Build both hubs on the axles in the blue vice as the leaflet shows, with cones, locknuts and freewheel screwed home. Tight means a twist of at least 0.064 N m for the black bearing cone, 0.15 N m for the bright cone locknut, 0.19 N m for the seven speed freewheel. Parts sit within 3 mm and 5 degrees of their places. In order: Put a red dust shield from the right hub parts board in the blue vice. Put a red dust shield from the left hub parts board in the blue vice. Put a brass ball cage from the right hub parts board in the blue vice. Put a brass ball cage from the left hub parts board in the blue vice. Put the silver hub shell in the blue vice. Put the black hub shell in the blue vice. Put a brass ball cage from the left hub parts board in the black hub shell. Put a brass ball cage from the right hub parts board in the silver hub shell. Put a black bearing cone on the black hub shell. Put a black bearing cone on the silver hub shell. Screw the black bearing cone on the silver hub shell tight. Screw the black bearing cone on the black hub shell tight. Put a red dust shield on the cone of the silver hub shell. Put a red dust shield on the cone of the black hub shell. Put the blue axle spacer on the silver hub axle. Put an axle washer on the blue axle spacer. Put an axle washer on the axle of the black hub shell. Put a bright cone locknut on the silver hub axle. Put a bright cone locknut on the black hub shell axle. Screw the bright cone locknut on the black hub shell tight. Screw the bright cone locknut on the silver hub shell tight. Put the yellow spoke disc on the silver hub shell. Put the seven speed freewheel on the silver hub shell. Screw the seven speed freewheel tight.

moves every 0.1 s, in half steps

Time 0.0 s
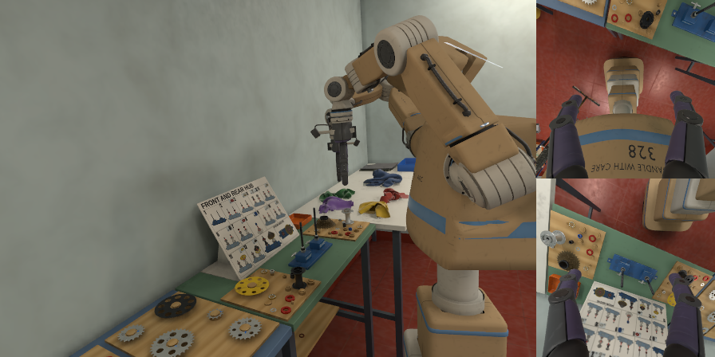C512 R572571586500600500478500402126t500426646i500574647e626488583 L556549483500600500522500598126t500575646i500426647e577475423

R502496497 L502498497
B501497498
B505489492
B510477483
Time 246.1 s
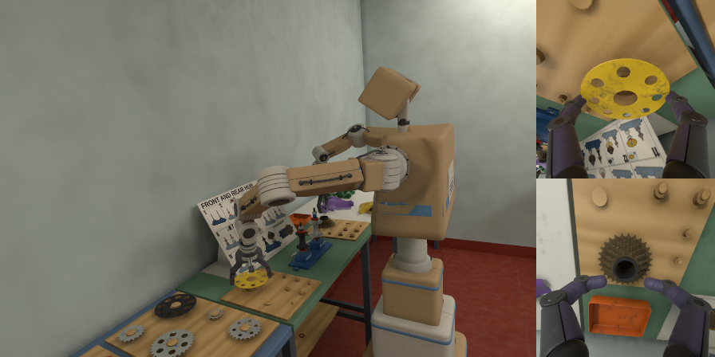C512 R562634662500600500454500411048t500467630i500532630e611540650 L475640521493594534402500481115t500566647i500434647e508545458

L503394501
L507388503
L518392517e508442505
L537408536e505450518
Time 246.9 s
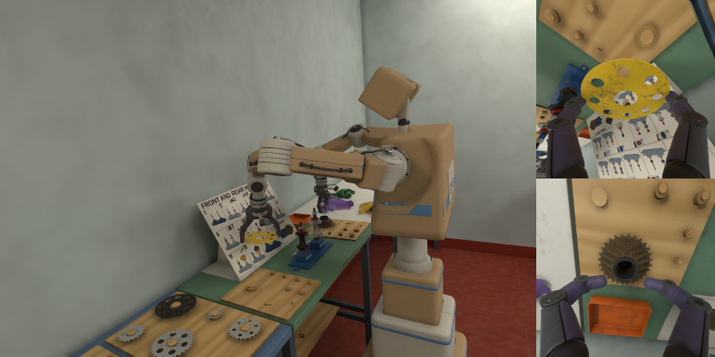C512 R563635662500600500454500411048t500467630i500532630e611540650 L487609534493594534402500480115t500566647i500434647e510528462

L578480579e499484569
L578482579502500499500e503484576
L582480581
L578480579
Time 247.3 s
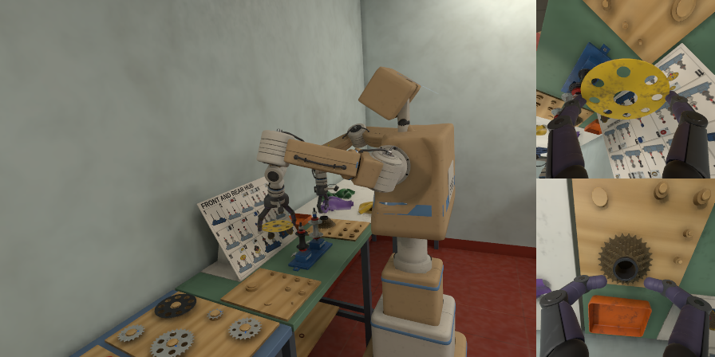C512 R563634662500600500454500411048t500467630i500532630e611540650 L505605553493594534402500479115t500566647i500434647e510524477

L579482580500498500500
L578482579
L581480579
L580480577502500499500e539486589
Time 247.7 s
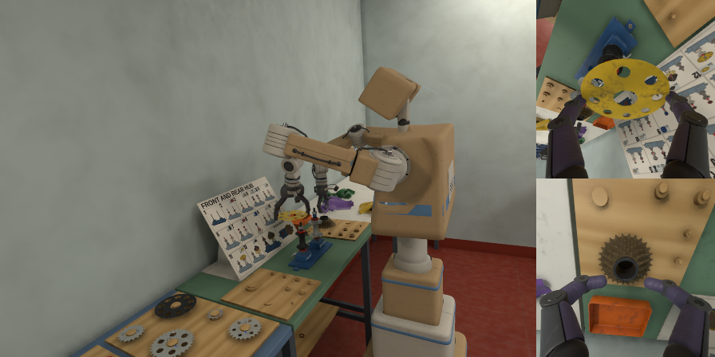C512 R563635662500600499454500411048t500467630i500532630e611540650 L520602569492594533402500478115t500566647i500434647e515521495

L581484579e547488589
L580488577e551494588
L576496575e553504585
L572510573e556514581
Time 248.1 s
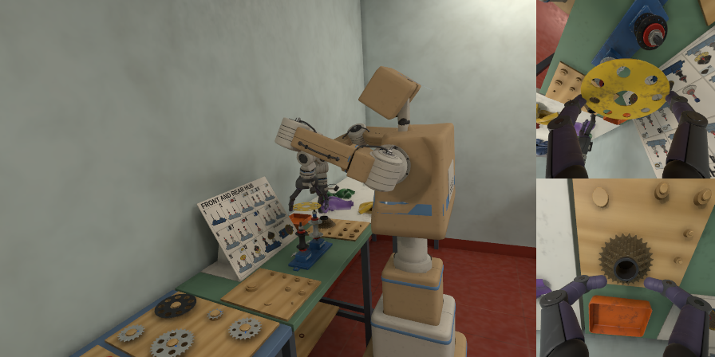C512 R563635663500600499454499411048t500467630i500532630e611540650 L536600586493594533402500478115t500566647i500434647e525519513

L559532555
L531556527
L508562505503498501500
L500550496
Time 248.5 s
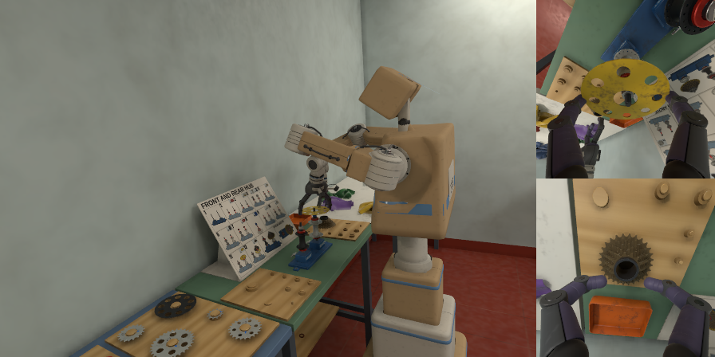C512 R563635663500600499454499411048t500467630i500532630e611540650 L544610594493594533403500478115t500566647i500434647e531526523

L500530496
L502514496
L501504497
hold
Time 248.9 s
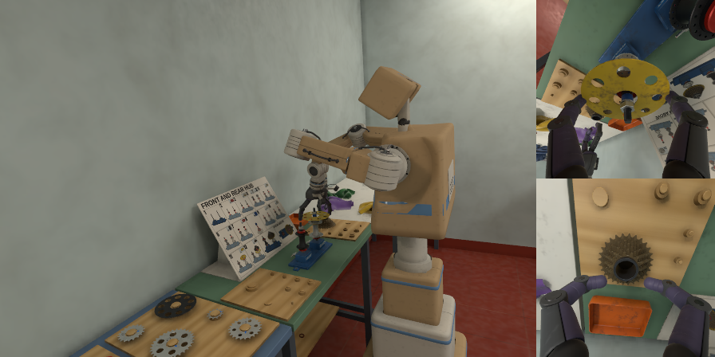C512 R563635663500600499454499411048t500467630i500532630e611540650 L544615594492594534403500477115t500566647i500434647e530529524

hold
hold
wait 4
L501496494
L500496493
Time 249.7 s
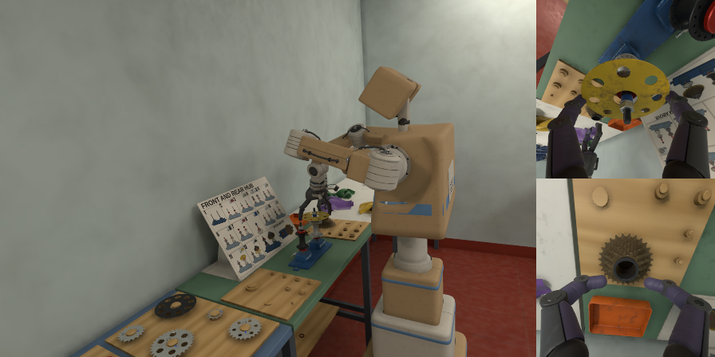C512 R563635663500600499454499411048t500467630i500532630e611540650 L544615594492594534403500477115t500566647i500434647e530529523

hold
hold
hold
L501504497501500502500
L498510497502500503500
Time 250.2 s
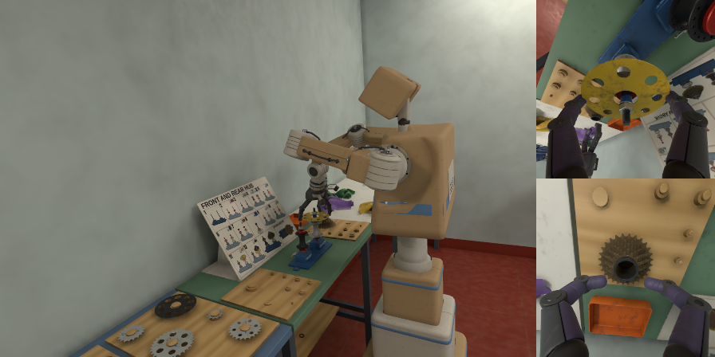C512 R563635663500600499454499411048t500467630i500532630e611540650 L544616594492594534403500477115t500566647i500434647e530529523

L498512497
L500510496
L501506497
L501502497
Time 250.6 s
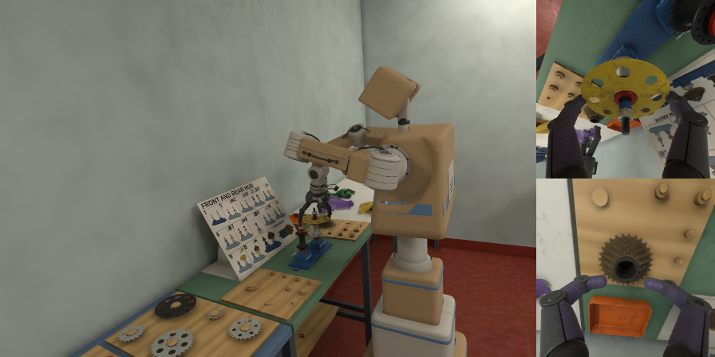C512 R563635662500600499454499411048t500467630i500532630e611540650 L543618594491593534403499477115t500566647i500434647e530531524

L501500497
hold
hold
hold
L502502496
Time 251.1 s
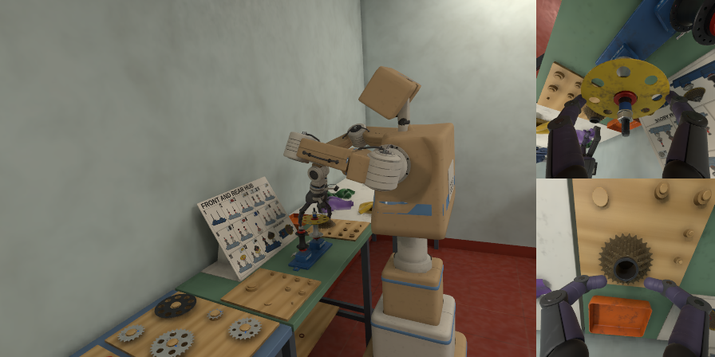C512 R563635663500600499454499411048t500467630i500532630e611540650 L543618594491593534403499477115t500566647i500434647e530531524

L503506498
L503510498
L501510497
L501508497
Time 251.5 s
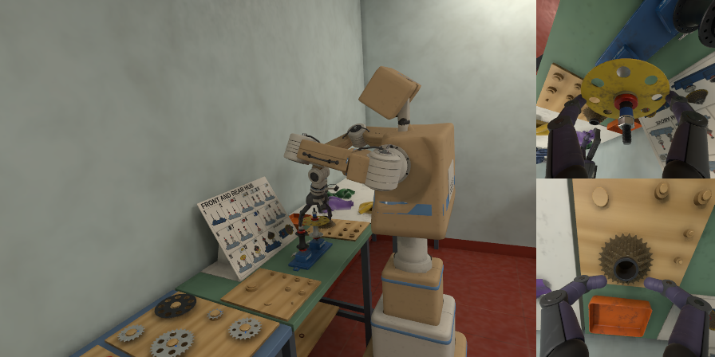C512 R563635663500600499454499411048t500467630i500532630e611540650 L543621594491593534403499477115t500566647i500434647e530533524

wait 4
Li500509502
Lt500497501i500504501
Lt500502501i500498501
Lt500506500i500494500
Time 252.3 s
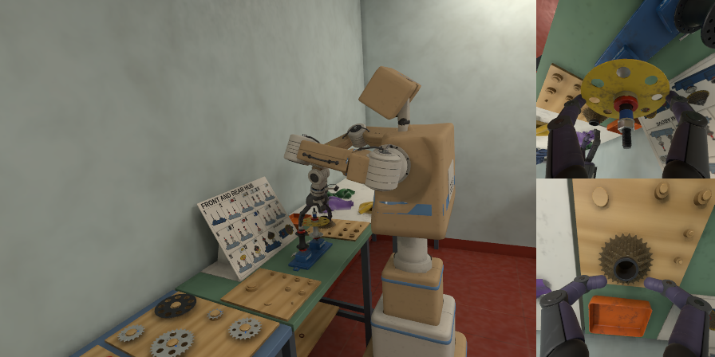C512 R563635663500600499454499411048t500467630i500532630e611540650 L543621594491593534403499477117t500567647i500433647e530533524

Lt500504500i500493499
Lt500505499i500495499
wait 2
Lt500501500
R502502499 L501498494503500501500
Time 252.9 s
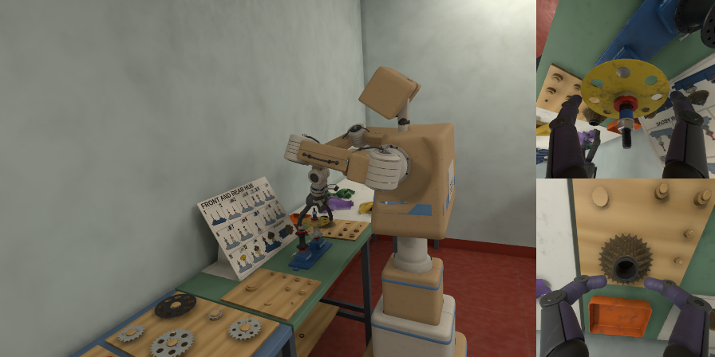C512 R563635662500600499454499411048t500467630i500532630e611540650 L543621594491593534403499477126t500574646i500426646e530533524

R502510499 L503498493506500501500
R503518498 L502496489511498502500
R503522498 L505494485518496503500
R503524498 L507496481525496506500
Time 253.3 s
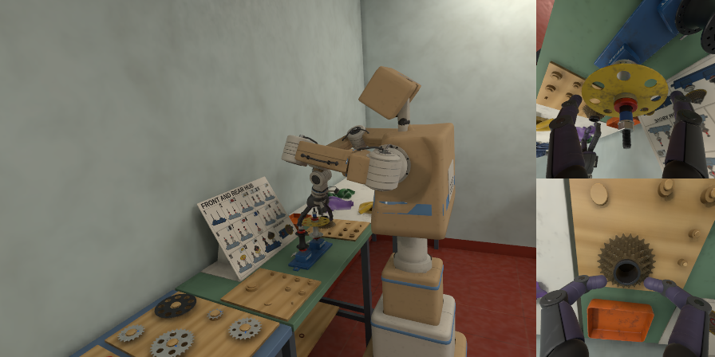C512 R563639663500600499454499411048t500467630i500532630e610542650 L544621593489590541403499476126t500575646i500426646e527534521

R501522497 L508496479530496507500e473512472
R501520497 L507498477533494507500e474518474
R503516498 L508500479536494508500e477524479
R502510496 L509504480537494510500
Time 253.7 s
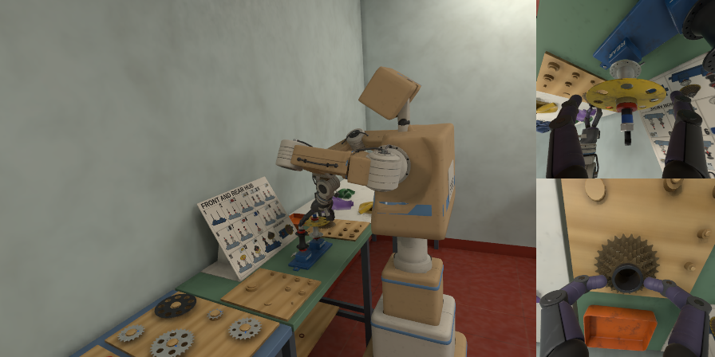C512 R563643663500600499454499411048t500467630i500532630e609546650 L545621589482578560404500472126t500575646i500426647e522537516

R502506496 L508508483535494511500
L508510486535492511500
R501498497 L507510489535492511500e493540497
L504508488529494508500e491534486
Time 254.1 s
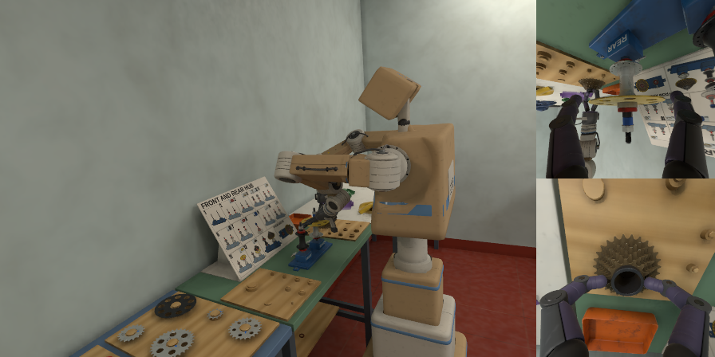C512 R563645663500600499454499411048t500467630i500532630e609547650 L546623587474560576405500468126t500575646i500426647e520546515

L502502492515496505500e478552464
Le473572446
Le479578440
Le487578442
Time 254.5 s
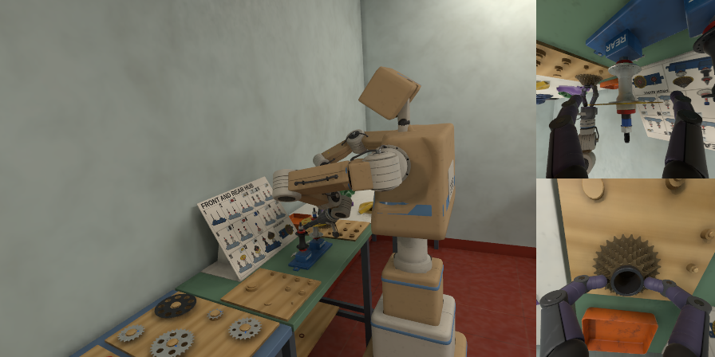C512 R563645663500600499454499411048t500467630i500532630e609547650 L546624587471555579406500466126t500575646i500426647e515561505

Le497580443
L502494499e506578446
Le516576450
Le522576453
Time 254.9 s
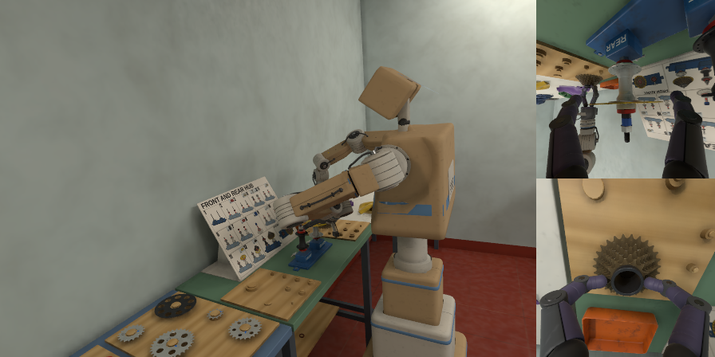C512 R563645663500600499454499411048t500467630i500532630e609547649 L546623587471555579406500466126t500575646i500426647e516578493

Le532578456
Le541576460
Le550576464
Le560576467
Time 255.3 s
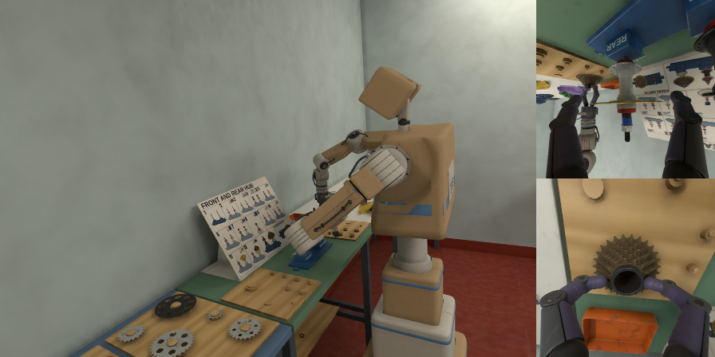C512 R563645663500600499454499411048t500467630i500532630e609547650 L546623587472555579406501466126t500575646i500426647e525595485

Le567570472
L502500499t500497500i500504500e575566476
L500520500510500505500t500488500i500512500e548538482
L499544503520500509500t500493500i500505500
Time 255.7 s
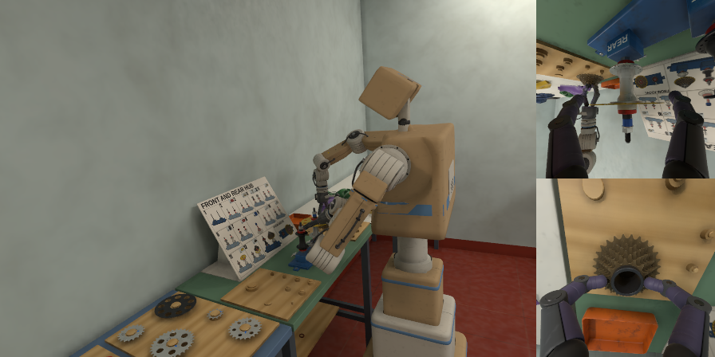C512 R563645663500600499454499411048t500467630i500532630e609547649 L546623587472554579406501466126t500572646i500429647e538607480

L494548509523500509500i500504499
L492536517516504507500t500499500i500504500
L491522523509506504500
L492510521504508502500t500497500i500505500
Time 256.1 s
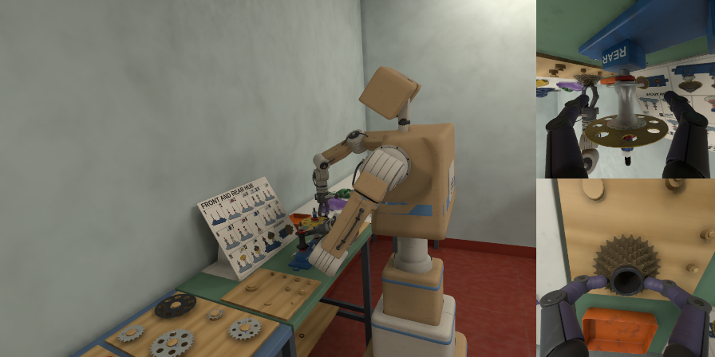C512 R563645663500600499454500411048t500467630i500532630e609547649 L545632591471542586405500468111t500565647i500438647e539608478

L495504515t500497500i500505500
Lt500497500i500505500
Lt500497499i500505500
Lt500497499i500505500
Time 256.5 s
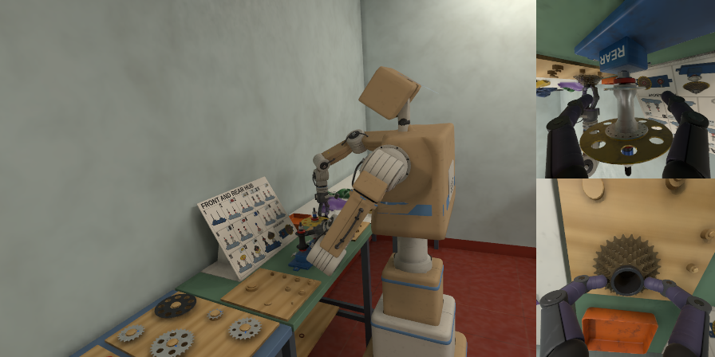C512 R563645663500600499454500411048t500467630i500532630e609547649 L544633593473542587404500471101t500561646i500444647e538607479

Lt500497500i500505500
Lt500496500i500505500
Lt500496500i500505500
R500496496 Lt500496500i500505500
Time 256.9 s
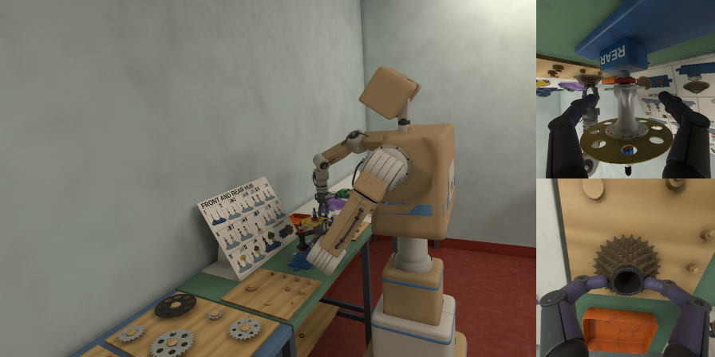C512 R563645663500600499454499411048t500467630i500532630e609547649 L544633593473542587404500471090t500556646i500450647e538607479

Lt500496500i500505500
Lt500496500i500505500
Lt500496500i500505500
R503496498 Lt500496500i500505500
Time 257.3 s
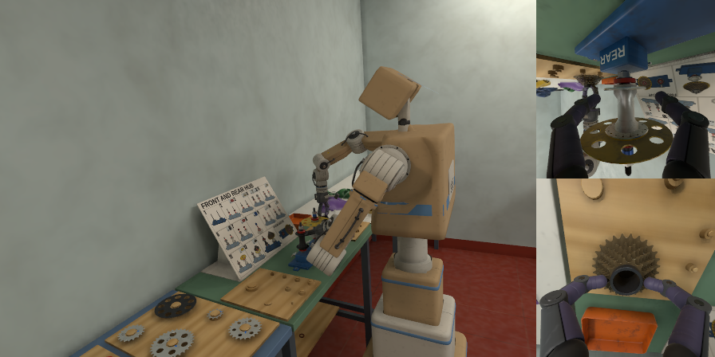C512 R562645663500600499454500411048t500467630i500532630e609547649 L544633593473542587404500471079t500551646i500455647e538607479

Lt500496500i500505500
Rt500503500i500496500 Lt500496500i500505500
Rt500505500i500495500 Lt500496500i500505500
Rt500504500 Lt500496500i500505500
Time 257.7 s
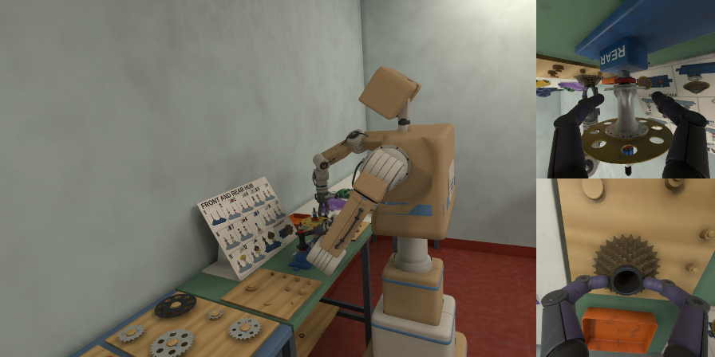C512 R563644663500600499454499411044t500470630i500530630e609547649 L544633593473542587404500471068t500546646i500461647e538607479

Rt500507500i500501500 Lt500496500i500505500
Lt500495500i500505500
Rt500501499i500496499 Lt500495500i500505500
Rt500505497i500485495 Lt500495500i500505500
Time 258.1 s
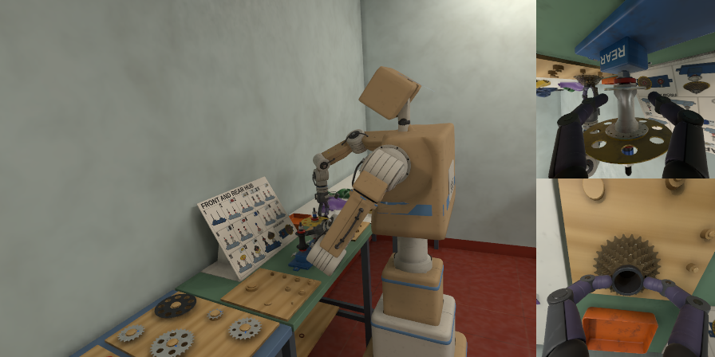C512 R563644663500600499454500411041t500474630i500531631e609547649 L544633593473542587404500471057t500540646i500467647e538607479

Rt500510495i500477491 Lt500495500i500505500
Rt500513494i500477489 Lt500495500i500505500
Rt500514493i500477489 Lt500495500i500505500
Lt500495500i500505500
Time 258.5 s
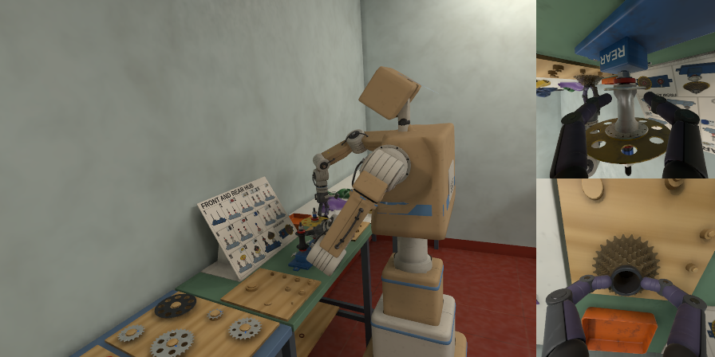C512 R563645663500600500454500411037t500474630i500528630e609547649 L544633593473542587404500471045t500534646i500473647e538607479

Lt500495500i500505500
Lt500495500i500505500
Lt500495500i500505500
Lt500495500i500505500
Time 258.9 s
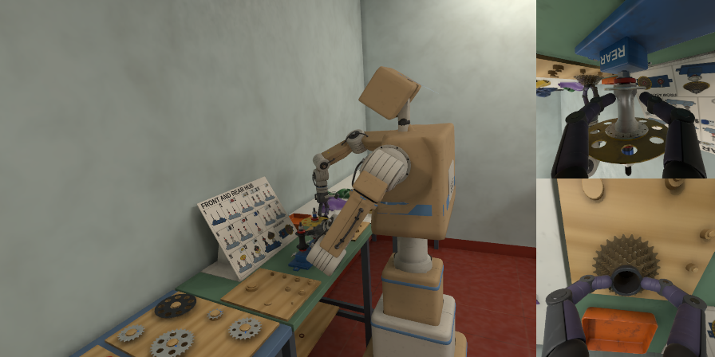C512 R563645663500600500454500411037t500474630i500528630e609547649 L544633593473542587404500471033t500528646i500478647e538607479

R502488496 Lt500495500i500502500
R502476496 Lt500495500i500499500
R501458497 Lt500495500i500499500
R500444493500498500500 Lt500495500
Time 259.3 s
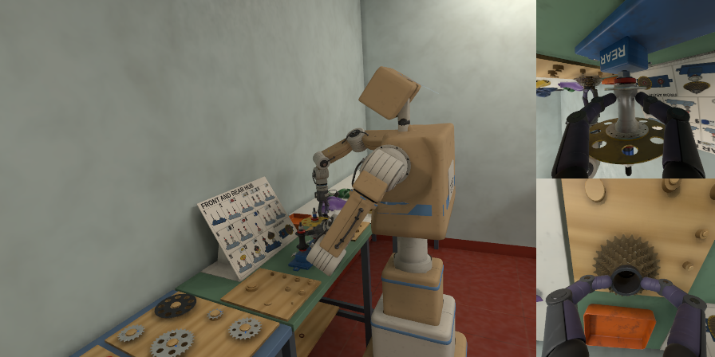C512 R563641663500600500454500411037t500474630i500528630e610544650 L544633593473542587404500471027t500522646i500478647e538607479

R496432474502488499500 Lt500496499i500508498
R490428454500476500500 Lt500488495i500521492
R485430439500468500500 Lt500486494i500524490
R482434431500464500500 Li500521491
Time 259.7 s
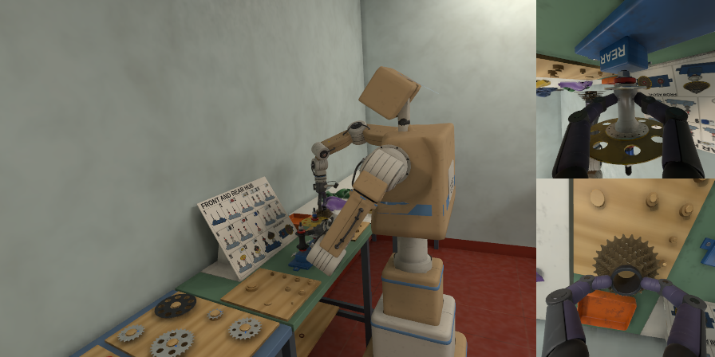C512 R561628655500600500467500406037t500474630i500528630e610535649 L544633593473542587404500471020t500519645i500483646e538607479

R480436427500462500500 Lt500485495i500521492
R482436426499462498500 Lt500485494
R483436428499462498500
R483438428500462500500
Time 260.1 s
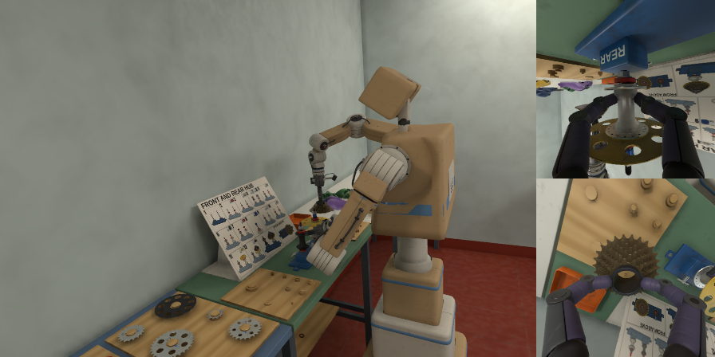C512 R557616641500600500494500400037t500474630i500527630e608527645 L544633593473542587404500471019t500518645i500483646e538607479

R482436426500462500500
R482438431499464498500
R481436429499462498500e477452448 Lt500484493i500523490
R481438429500462500500e479450445 Lt500486494i500521491
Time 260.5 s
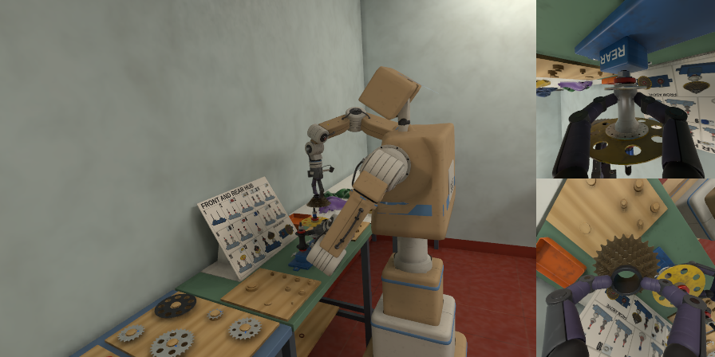C512 R552604627500600500521500402037t500474630i500528630e604518637 L544633593473542587404500471019t500518645i500483646e538607479

R483440428500462500500e482458445 Lt500482492i500526488
R482444424500464500500e479468445 Lt500486494i500521491
R480454416500472500500e473476439 Lt500483493i500526489
R476468406500484500500e468486435 Lt500479490i500530485
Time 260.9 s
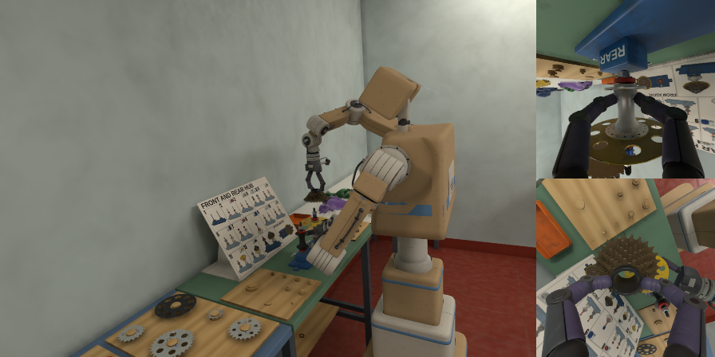C512 R549594614500600500543501410037t500474630i500528630e600510625 L544633593473542587404500471019t500518645i500483646e538607479

R475494404e463504438 Lt500485494i500523491
R478518412e462518444 Lt500483493i500525489
R486544445 Lt500479491i500530485
R496558479498500501500 Lt500476488i500534481
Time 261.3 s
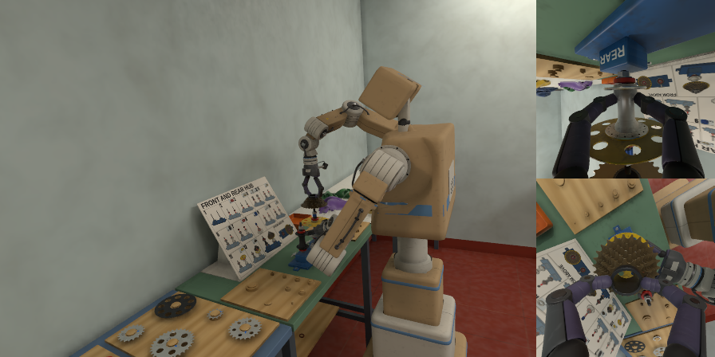C512 R544597594500600501546501411037t500474630i500527630e593513614 L544633593473542587404500471019t500518645i500483646e538607479

R503556498 Lt500474486i500538477
R504538502 Lt500471484i500542474
R503516501 Lt500470483i500543472
R503506498
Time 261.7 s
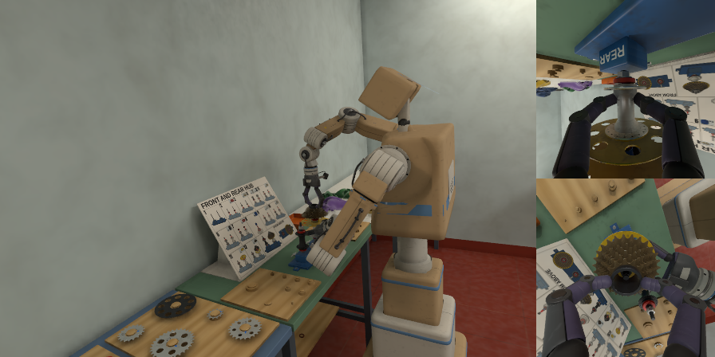C512 R543606594500600500547500411037t500474630i500527630e591518616 L544633593473542587404500471018t500517645i500483646e538607479

Lt500473486i500540476
Ri500478490 Lt500471484i500543472
hold
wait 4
R503496501
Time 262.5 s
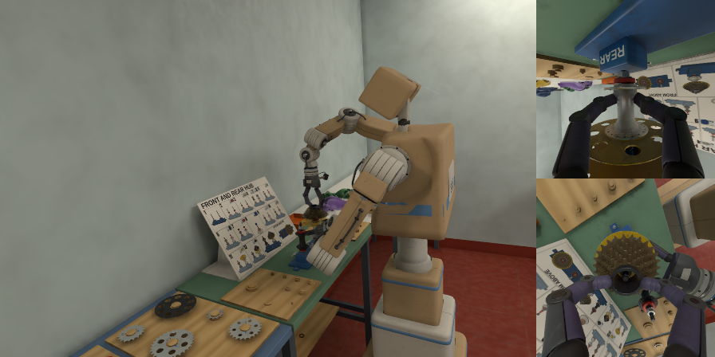C512 R543607594500600500547500411037t500474630i500528630e591519617 L544633593473542587404500471017t500517645i500483646e538607479

R504496502
hold
hold
hold
R503498498
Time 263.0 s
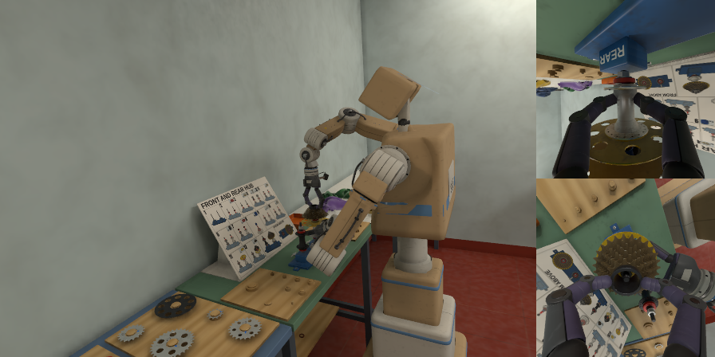C512 R544607595500600500547500411037t500474630i500528630e591519617 L544633593473542587404500471017t500517645i500483646e538607479

R502502499
R502506499
R502506499
R502508499
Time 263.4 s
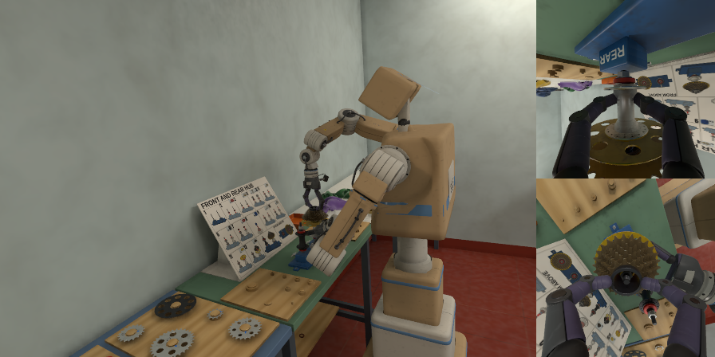C512 R543609594500600500547500411037t500474630i500528630e590520617 L544633593473542587404500471017t500517645i500483646e538607479

R502508499
R502508499
R502506499
R504506500
